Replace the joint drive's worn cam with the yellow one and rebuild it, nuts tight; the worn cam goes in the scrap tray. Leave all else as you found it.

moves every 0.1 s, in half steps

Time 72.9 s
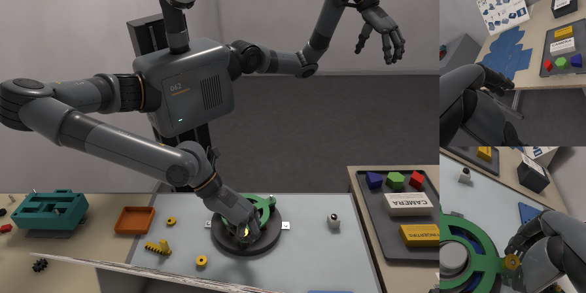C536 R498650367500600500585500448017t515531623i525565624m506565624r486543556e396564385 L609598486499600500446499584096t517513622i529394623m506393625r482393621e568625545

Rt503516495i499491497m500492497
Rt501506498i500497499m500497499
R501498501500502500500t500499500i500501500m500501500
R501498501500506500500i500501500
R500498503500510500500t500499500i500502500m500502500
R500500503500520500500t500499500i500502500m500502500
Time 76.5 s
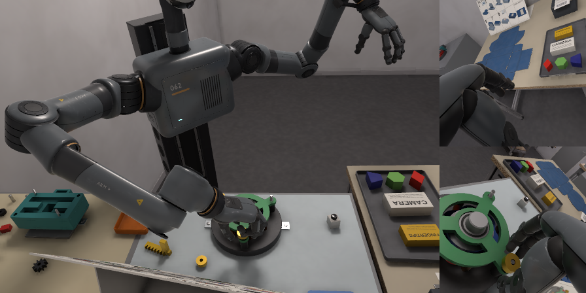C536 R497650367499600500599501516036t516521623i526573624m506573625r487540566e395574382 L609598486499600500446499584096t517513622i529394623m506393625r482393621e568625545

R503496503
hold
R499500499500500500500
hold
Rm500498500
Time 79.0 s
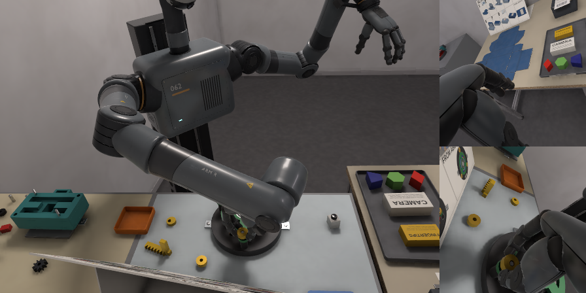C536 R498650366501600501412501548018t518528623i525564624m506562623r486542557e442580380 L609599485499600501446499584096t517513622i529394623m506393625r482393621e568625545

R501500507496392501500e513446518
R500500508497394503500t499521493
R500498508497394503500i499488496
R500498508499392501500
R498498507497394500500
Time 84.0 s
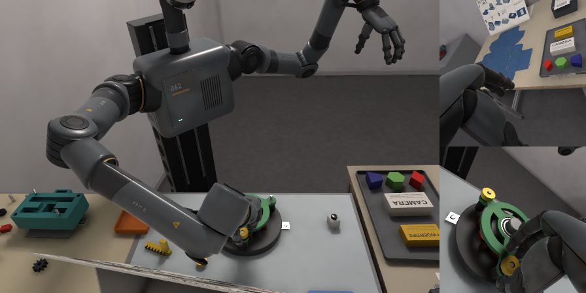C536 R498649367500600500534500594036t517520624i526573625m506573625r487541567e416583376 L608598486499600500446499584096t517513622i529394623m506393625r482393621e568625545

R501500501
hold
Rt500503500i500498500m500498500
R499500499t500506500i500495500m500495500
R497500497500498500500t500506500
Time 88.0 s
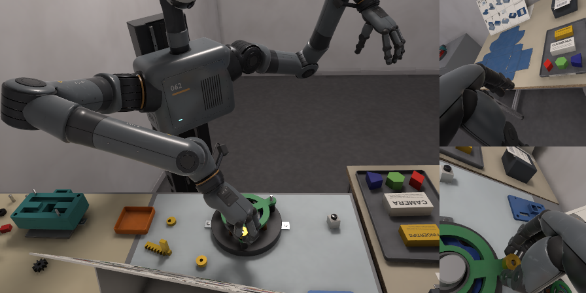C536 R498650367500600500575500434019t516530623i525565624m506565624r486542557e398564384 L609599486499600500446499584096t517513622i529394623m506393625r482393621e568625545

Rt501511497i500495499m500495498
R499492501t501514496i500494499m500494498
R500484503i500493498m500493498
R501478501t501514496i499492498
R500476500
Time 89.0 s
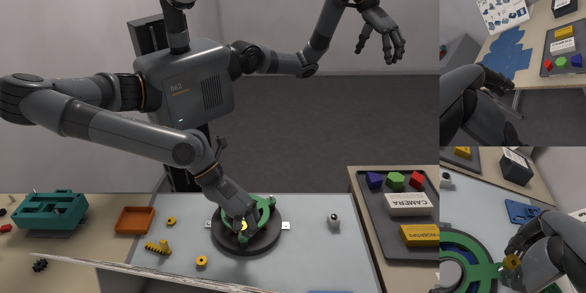C536 R498645367500600500575500434019t516530623i525564624m506565624r486542557e397562386 L609599486499600500446499584096t517513622i529394623m506393625r482393621e568625545

R496492504500514500500t501509498i500496499m500496498
R491480511500534500500t501507499i500497500m500497499
R479480533500558500500
R462492559501578501500t501506499
R452498575501594501500e551466502
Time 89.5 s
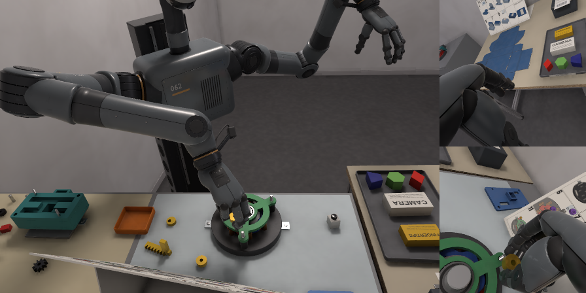C536 R493642374500600500543500410020t517529624i525565625m506566624r486542557e400558387 L609598486499600500446499584096t517513622i529394623m506393625r482393621e568625545

R447500579501600501500e571466500
R445502579501602501500e578474499
R443504580501604501500e577486497
R443508580503604503500e572498496
R446514577503602503500e561508492
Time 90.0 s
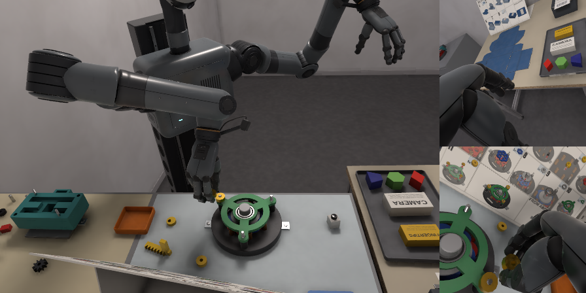C536 R478642394501600500453501412020t517529624i525565625m506565624r486542557e418553387 L609599486499600500446499584096t517513622i529394623m506393625r482393621e568625545

R457538559503582503500e554522488
R475568534503556503500
R488582514501534501500t501505499i500497499m500497499r500500501
R496578504501520501500
R499562501501510501500
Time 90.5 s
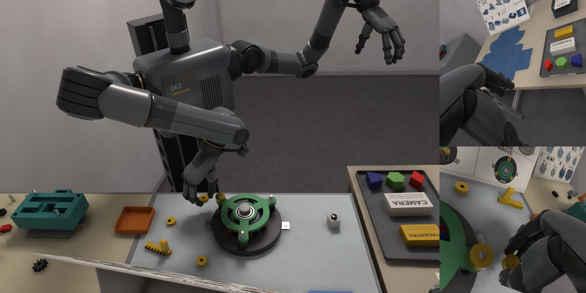C536 R471658403500600500417500444020t517529624i525565625m506565624r487542557e431562383 L609599486499600500446499584096t517513622i529394623m506393625r482393621e568625545

R499548501
R499530501
R500512500t500504498m500498499
Rt500504499i500498500r500500501
hold
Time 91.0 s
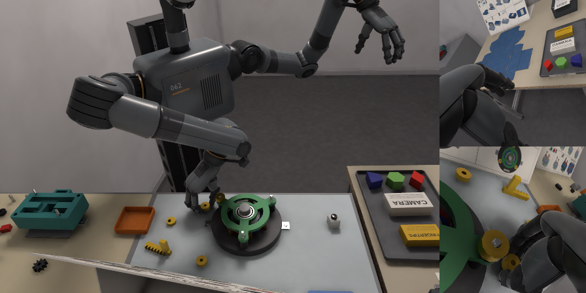C536 R471664403500600500416500445020t517529623i525565624m506565624r487542558e433566381 L609598486499600500446499584096t517513622i529394623m506393625r482393621e568625545

Rt500505499
R500504500t500503500i500499500m500499500
R500500500t500499500i500500499m500501500r500500499
R500498500i500501500
Rt500498500i500502500m500502500
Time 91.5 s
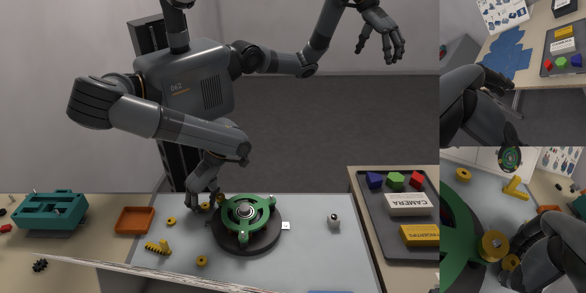C536 R471664403500600500416500445022t517528624i525566624m506566624r487542558e433566382 L609599486499600500446499584096t517513622i529394623m506393625r482393621e568625545

Rt500498500i500503500m500502500
Rt500497500i500504500m500503500
R500490500t500495500i500505500m500505500r500499504
R500476500t500495500r500499505
R500474500r500499505
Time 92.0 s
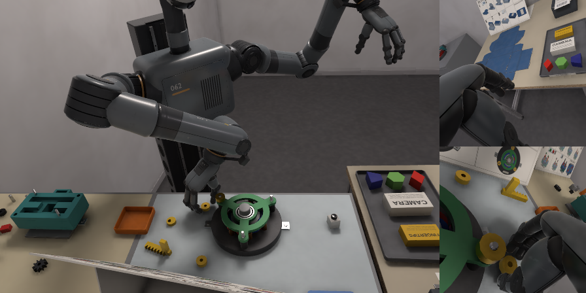C536 R471662403500600500416500445032t517523624i526572625m506572624r487541561e432564382 L609598486499600500446499584096t517513622i529394623m506393625r482393621e568625545

Ri500501500r500499505
Rt500499500i500501500m500501500r500499504
hold
hold
R500486500500512500500t500497500i500502500m500502500r500500501
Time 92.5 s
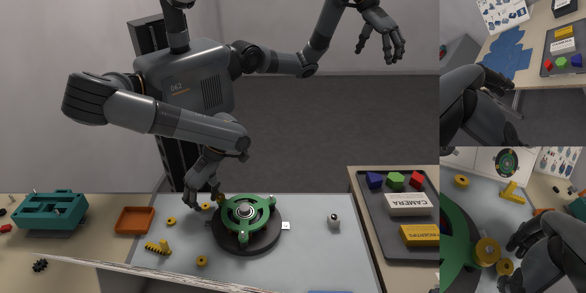C536 R471660403500600500416500445036t517521624i526573625m506573624r487540566e431564382 L609598486499600500446499584096t517513622i529394623m506393625r482393621e568625545

R500464500500532500500
R500440500500556500500t500498500e472478505
R501424499501578499500e463476507
R506430497501594499500
R509452495501600499500
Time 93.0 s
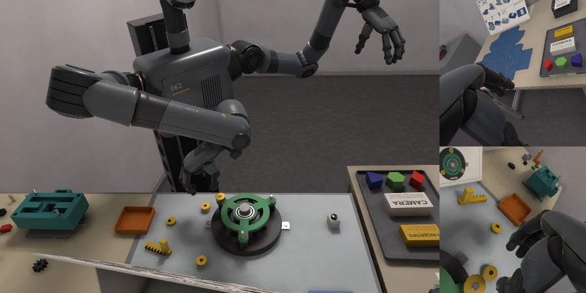C536 R472645403501600500400501499040t517519623i526575625m506575624r487540567e424560383 L609598486499600500446499584096t517513622i529394623m506393625r482393621e568625545

R513474491501604501500
R516490491503606500500e466514493
R516498491503606500500e459512497
R516500491501606499500e450512499
R517502489501606499500e439512502
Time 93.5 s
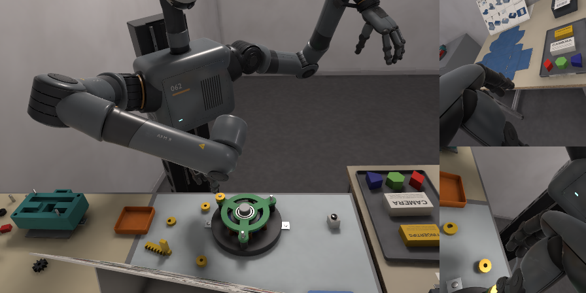C536 R476641401500600500444500583040t517519623i526575625m506575624r487540567e414563382 L609599486499600500446499584096t517513622i529394623m506393625r482393621e568625545

R516500491501604499500e435510506
R516500491501606499500e427506513
R516500491500606497500e421504521
R516500491500606497500e421504527
R516500491501606499500e425502531
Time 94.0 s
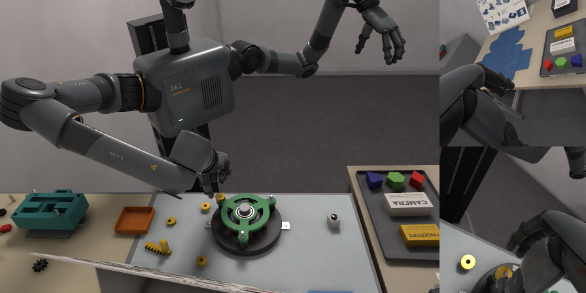C536 R481641399499600499538501593040t517519623i526575625m506575624r487540567e395564385 L609599486499600500446499584096t517513622i529394623m506393625r482393621e568625545

R513502493500606497500e431498537
R510508496500604497500e431506537
R506510500502598496500e442514532
R503512500502586496500e458506525
R501518501500566497500
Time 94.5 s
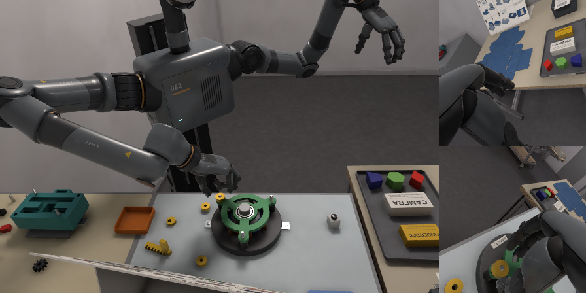C536 R483644398499600500597500526040t517519623i526575625m506575624r487540567e379565393 L609598486499600500446499584096t517513622i529394623m506393625r482393621e568624545

R501530501500536497500
R501534501
R500522500
hold
hold
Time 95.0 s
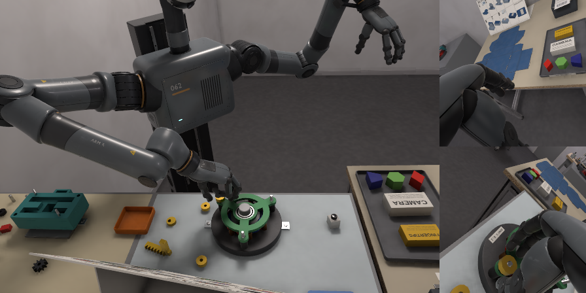C536 R484650398501600500600499510040t517519623i526575625m506575624r487540567e380565393 L609598486499600500446499584096t517513622i529394623m506393625r482393621e568625545

hold
R500500503499498501500t500505500i500496500m500496500
R500502503499496501500t500510500i499490500m500490500
R499502501500496500500t500512500i499489500m500488500
R499502501500494500500t501510498i500495499m500496499r500500499
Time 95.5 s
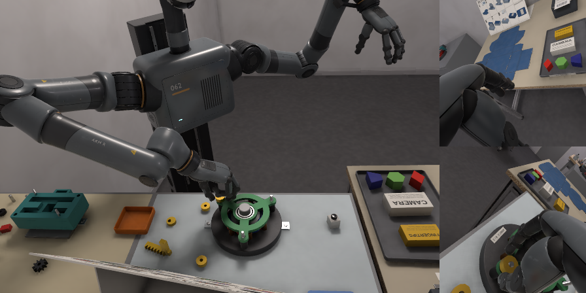C536 R483650398500600500599500512023t517527624i525566625m506566625r487540567e380565393 L609599486499600500446499584096t517513622i529394623m506393625r482393621e568625545

R499502501500486500500t503524492i499490497m500491496r500500497
R500502500500474500500t505537483i499483493m500485492
R503500500500458500500t505538482i498481493m500482492r500500497
R503500500499440501500t505538481i498480492m500481491r500500497
R503500500499418501500m500482492r500500497
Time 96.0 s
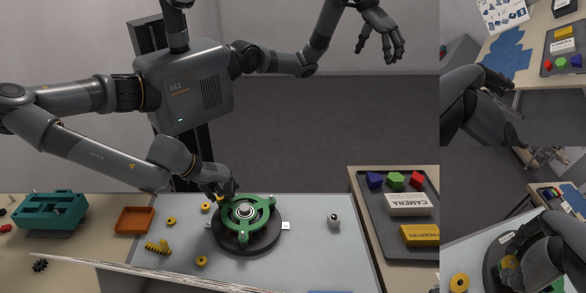C536 R483650398500600499591500542017t517531623i525564624m506564623r487540563e382569390 L609598486499600500446499584096t517513622i529394623m506393625r482393621e568625545

R504500502499400501500t505536482i498481493r500500497
R503502503501390501500t504533485i499483494m500485493r500500497e582510456
R504502504501390501500t503531487i499485495m500486495
R505502506499390501500t503528489i499487496m500488496r500501498
R504502507499390501500t503526490i499488496m500490496r500501498
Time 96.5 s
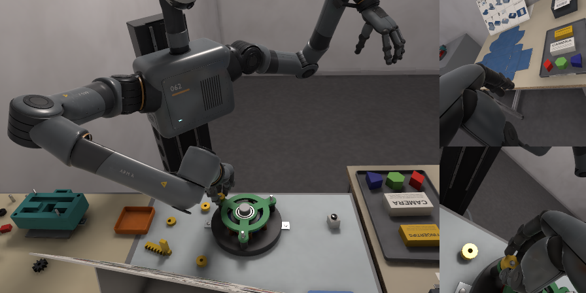C536 R483650398501600500516500599017t517530623i525564624m506563623r487541559e402572380 L609598486499600500446499584096t517513622i529394623m506393625r482393621e568625545

R502502509499388501500t502524491i499490497m500491496
R502502509499388501500t502523492i499491498m500493497r500501499e595496491
R502502509497390503500t501522493i499492498m500494498e589490499
R502502511497390503500t501523492r500501499e580488505
R501502510499388501500e569486510
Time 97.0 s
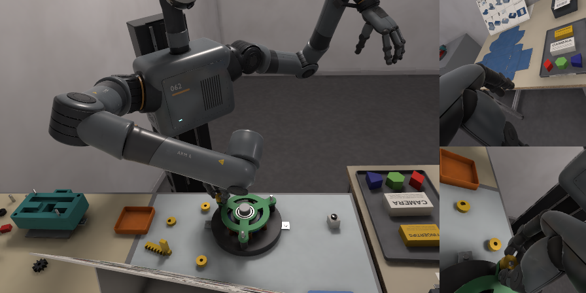C536 R483650397501600500424501565018t518529623i525564624m506562623r487542557e425571378 L609598486499600500446499584096t517513622i529394623m506393625r482393621e568625545

R501502510499388501500
R501502510497388503500t500526490i499489496m500493497
R500502511499388501500t500527490i499488496m500492497
R500502511499390501500t500527490i499487496e516470515
R498502510497388500500t500528489i499485495m500490496e502466514
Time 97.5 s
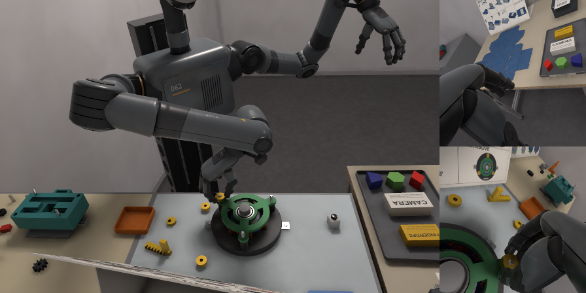C536 R484650397500600500405500468017t519531623i525566624m506563623r486543556e434565382 L609599486499600501446499584096t517513622i529394623m506393625r482393621e568625545

R498502510497390500500i499484495e485466511
R497502508500390500500e470470509
R498502507500390500500t499525490e452472507
R498502507500388500500
R497502506497388500500
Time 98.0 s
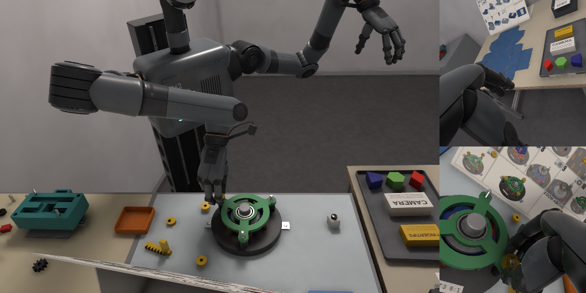C536 R484650398500600500477500403017t516532622i525566624m506566624r486543556e424558384 L609599486499600500446499584096t517513622i529394623m506393625r482393621e568625545

R497502506499388499500t502523491i499485495m500487495
R496502504500390500500e375500518
R497502503500390500500
R497500503499400499500
R497500503500410497500e404518537
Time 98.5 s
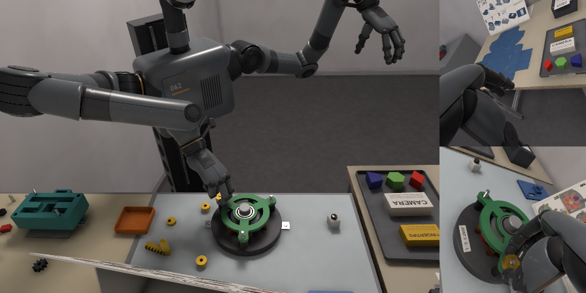C536 R483650398499600500569500427017t515532622i525565624m506566624r486543556e393559389 L609598486499600500446499584096t517513622i529394623m506393625r482393621e568625545

R500500503500430497500t504524491m500486494
R501500501500464497500
hold
hold
Rt504520493i499489497m500489496
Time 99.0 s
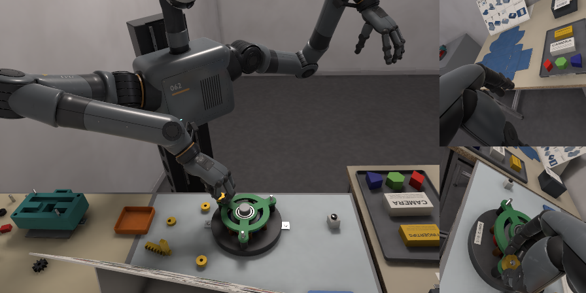C536 R483650398500600500588500453017t514531623i525565624m506565624r486543556e384561392 L609598486499600500446499584096t517513622i529394623m506393625r482393621e568625545

R501498501500502500500t502508498i500496499m500496499
R501498501500506500500t500499500i500501500m500501500
R503500503500510500500i500501500m500501500
R501500504501520501500t500499500i500502500m500502500
R500500503501536501500t500499500i500502500m500502500
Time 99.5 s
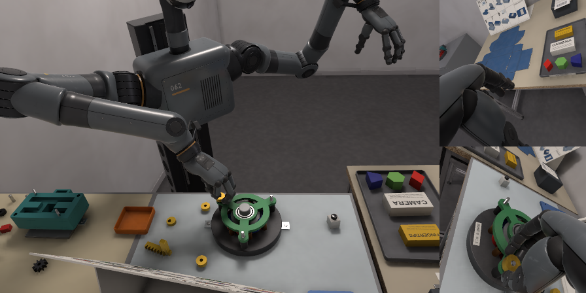C536 R483650398500600500584500446022t514529623i525567624m506568624r486543556e386560392 L609598486499600500446499584096t517513622i529394623m506393625r482393621e568625545

R501500501500564500500t501494500i501505500m500504500r500500501
R501502501500592500500t501492500i501507500m500506500r500499505
R501500501500604500500t502493500m500506499r500497506
R503500500500606500500i500502500m500502500r500498507
R501500499500608500500m500499500r500499505e621498486
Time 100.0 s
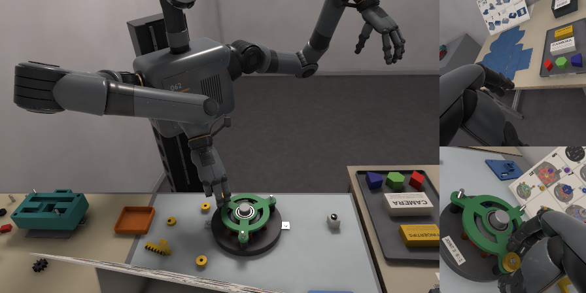C536 R484650398500600501519501402037t516521623i526574624m506575624r487540562e411557385 L609598486499600500446499584096t517513622i529394623m506393625r482393621e568625545

R500500500500606500500t501499501r500500504
R500500500500606500500
R500500500501606501500
R501500499501606501500e553526495
R501502499501608501500
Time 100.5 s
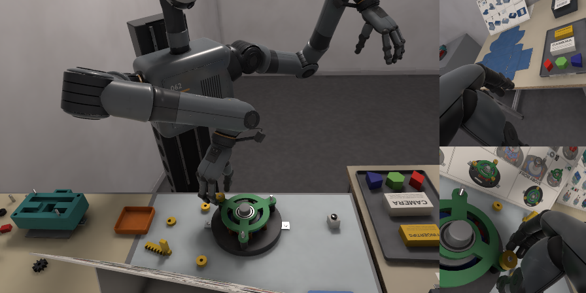C536 R484650398500600500429500430037t517520624i526573624m506574624r487540566e432562383 L609598486499600500446499584096t517513622i529394623m506393625r482393621e568625545

R499502499501606501500
R499500499501604499500
R499500499501604499500e489524488
R499500499501606499500
R500500497501606499500
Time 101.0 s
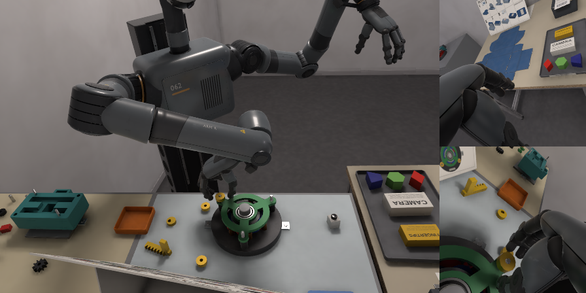C536 R484650399500600500402500521037t517520624i526573624m506574624r487540566e432569380 L609598486499600500446499584096t517513622i529394623m506393625r482393621e568625545

R500502497501604499500
R499502499503604500500
R497500497501604499500
R497500497501606499500
R499500499501606499500
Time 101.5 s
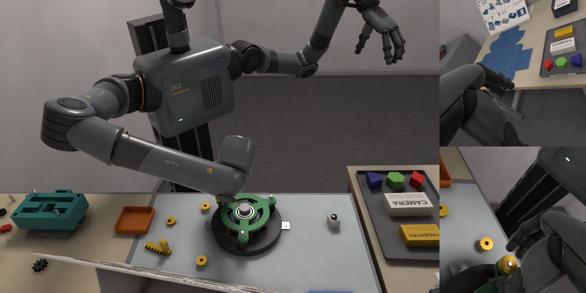C536 R484650398499600500463500593037t517520624i526573624m506574624r487540566e416574377 L609599486499600500446499584096t517513622i529394623m506393625r482393621e568625545

R499500499500604497500
R499498499500604497500
R497498500500606497500
R497500500500606497500e411484539
R497500500500604497500
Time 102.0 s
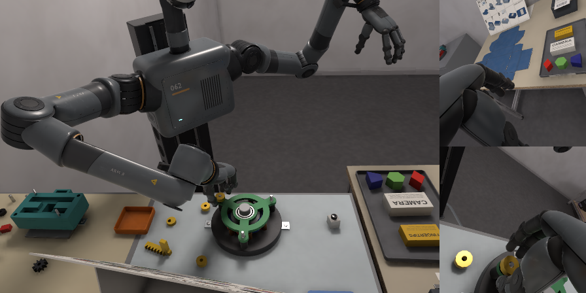C536 R483650398499600500557501582037t517520624i526573624m506574624r487540566e392573383 L609598486499600500446499584096t517513622i529394623m506393625r482393621e568625545

R499498501500602497500
R499498501500590494500
R500498503500578494500
R501496501500566497500
R501496501501538499500
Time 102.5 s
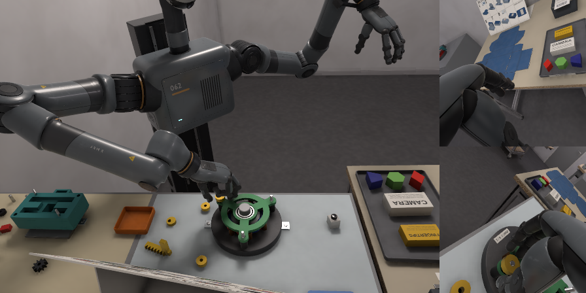C536 R483650398500600500599500516037t517520624i526573624m506574624r487540566e379568392 L609598486499600500446499584096t517513622i529394623m506393625r482393621e568625545

hold
R500500500500502500500
hold
hold
hold
Rt500501500
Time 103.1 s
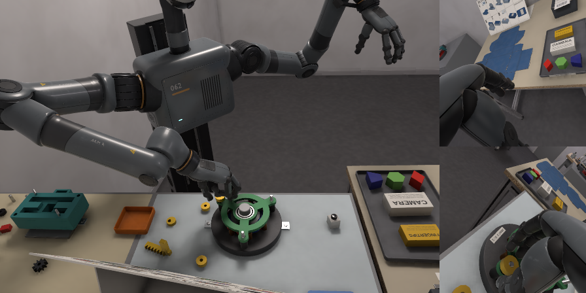C536 R483650398501600500600500510037t517520624i526573624m506574624r487540566e379567393 L609598486499600500446499584096t517513622i529394623m506393625r482393621e568625545

R500502500500498500500t500505500i500495501m500495501
Ri499490501m500489501
R501502501500494500500t500505500i500495500m500493500
R501502501499490501500t500505499i499494499m500494499
R500502500499480501500t500505500
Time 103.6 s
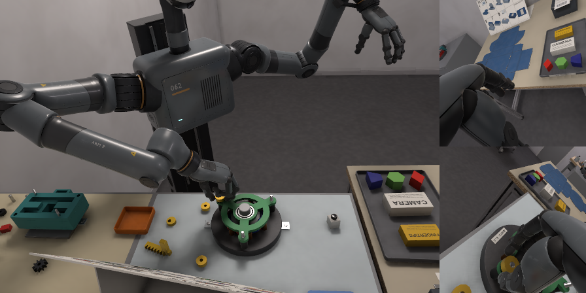C536 R484650398500600500599500514023t517526624i525566625m506565625r487540566e380567392 L609598486499600500446499584096t517513622i529394623m506393625r482393621e568625545

R500502500500464500500t500505499i500496499m500497499
R499502499500438500500t502520494i499491497m500490496r500501498
R500502500499414501500t503533487i499484495m500484493r500500497
R501502501499400501500t503529488i499485495m500485493
R503502500499394501500t502528489m500485494r500500497
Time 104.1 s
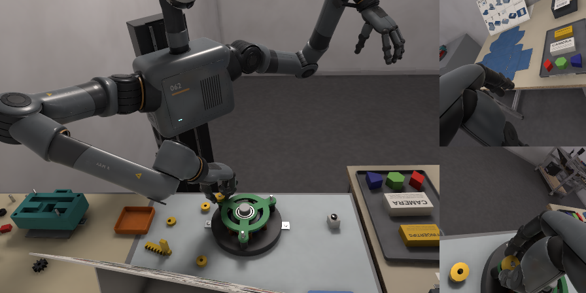C536 R483650398500600500571500570017t517529623i525562624m506563624r487540564e387573386 L609598486499600500446499584096t517513622i529394623m506393625r482393621e568625545

R504502502499396501500t502525491i499488496m500487495r500500497
R503502503499394501500t502522493i499490497m500489496r500500497
R504502504499394501500t501519494i499492498m500492497r500500497
R504502504499394501500t501516496i500494499m500494498
R504502504497394503500t499513497i500496499m500496499r500501497e595496488
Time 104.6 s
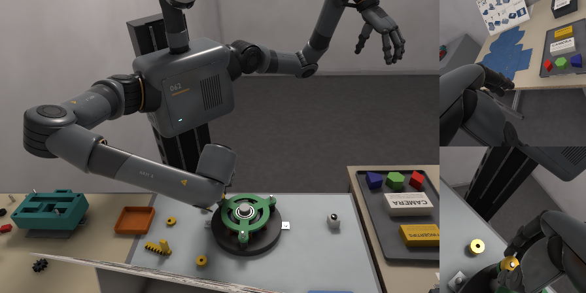C536 R483650398501600501482499598018t518527624i525562624m506561624r487540559e409577377 L609598485499600500446499584096t517513622i529394623m506393625r482393621e568625545

R505502506496394501500t499511497i500497499m500497499
R504504507496392501500t498510497i500498499m500498499e585482503
R504504507499394501500m500499499r500501499e576476509
R504502507497394503500t498513497i500495499m500498499
R502502509496392501500t498518495i499491497m500495498r500501500
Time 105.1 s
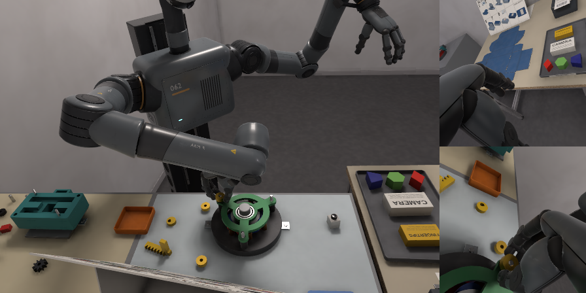C536 R483650398500600501408500539019t519527623i525564625m506561624r487542557e429572378 L609598486499600500446499584096t517513622i529394623m506393625r482393621e568625545

R502502509497392500500t499524493i499487496m500492497
R501502507497394500500t498522493r500501500
R500502508497394500500t498520493e511468515
R500502508497392500500t497518494i499488496m500493497
R501500507497392500500t497516495
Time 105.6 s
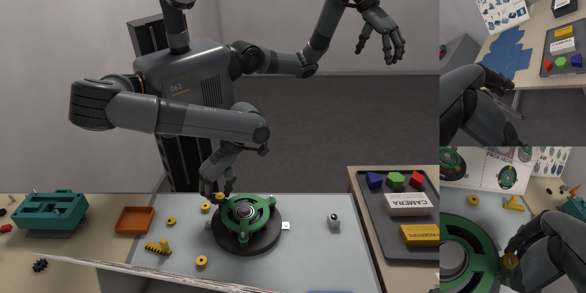C536 R483650398500600500417500445017t518530623i525566625m506562624r486543557e433566382 L609599486499600501446499584096t517513622i529394623m506393625r482393621e568625545

R501500507499394499500t497514496i499489497m500493498
R501502507499394499500t498513496i499486496m500491497e450468505
R500500506499392499500t499513496i499485496
R500500506499392499500
R501500507499394499500t500513496i499488497
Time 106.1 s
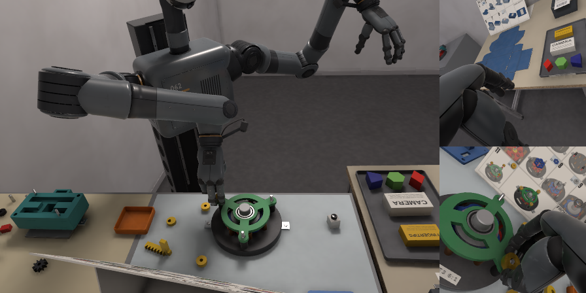C536 R483650398500600500499500400018t516531623i525566625m506564625r486543557e417559383 L609598486499600500446499584096t517513622i529394623m506393625r482393621e568625545

R501500507500392500500e380498521
R501500507501392499500t502511497m500491497
R500500506500400497500
R500500506500408497500
R500500506500430497500t502511497i499490497
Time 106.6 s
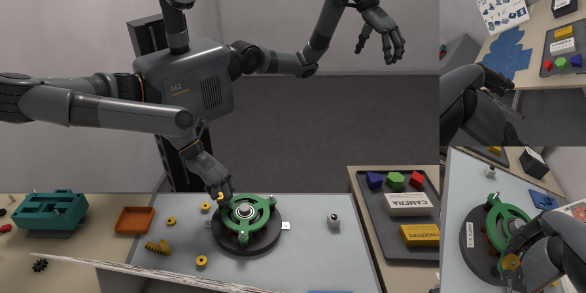C536 R483650398499600500580501440018t515530623i525565625m506564625r486543557e387563390 L609598486499600500446499584096t517513622i529394623m506393625r482393621e568625545

R500500506500464497500t502510497
Rm500492497
R501500507i499491497
Rt503512497
Rt502507499i500495499m500496499
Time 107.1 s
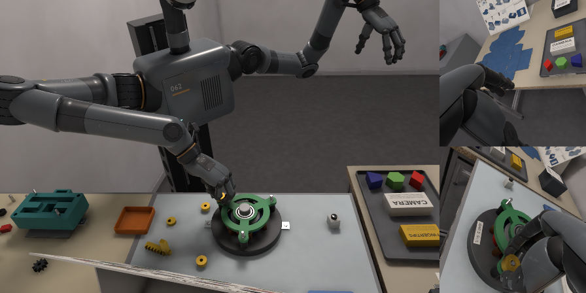C536 R484650398499600499588500453018t515529623i525564624m506563625r486543557e383564391 L609598486499600500446499584096t517513622i529394623m506393625r482393621e568625545

Rt500501500i500499500m500499500
R501500507501504499500t500499500i500501500m500501500
R500500506501506499500t500499500i500502500m500502500
R500500506501514499500t500498500i500502500m500502500
R500500506501526499500t500497500i500503500m500502500
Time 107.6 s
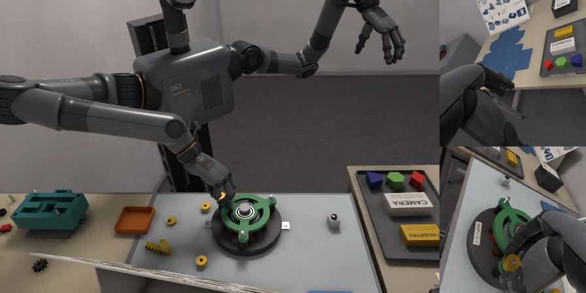C536 R483650398500600500584500446024t515527623i525567625m506567626r486543557e384564391 L609598486499600500446499584096t517513622i529394623m506393625r482393621e568625545

R501500504500546500500t501493500i501507500m500508499r500499503
R501502504500574500500t502495500m500508499r500498506
R501502501500594500500r500498507e610478463
R503500500500604500500m500501500r500499506
R503502500500606500500m500499500r500499504
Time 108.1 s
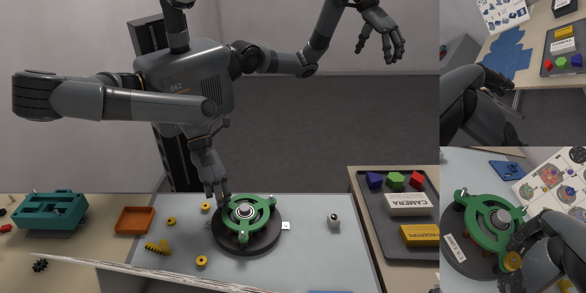C536 R483650399500600501523501403036t516521623i526573625m506575625r487541565e406560384 L609598486499600500446499584096t517513622i529394623m506393625r482393621e568625545

R503502500500606500500m500498500e619504485
R500502500500606500500i500501500
R499502499500606500500r500500501
R499502499500606500500
R501502499500606500500e551522499
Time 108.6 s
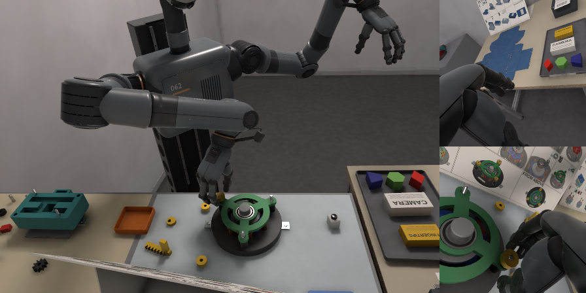C536 R483650399500600501431501427036t516521623i526574625m506573625r487540567e429565381 L609599486499600500446499584096t517513622i529394623m506393625r482393621e568625545

R501502499500604500500i500499500e537504504
R500500497500606500500
R500498497500606500500
R499500499503604500500e488524490
R499502496501604499500
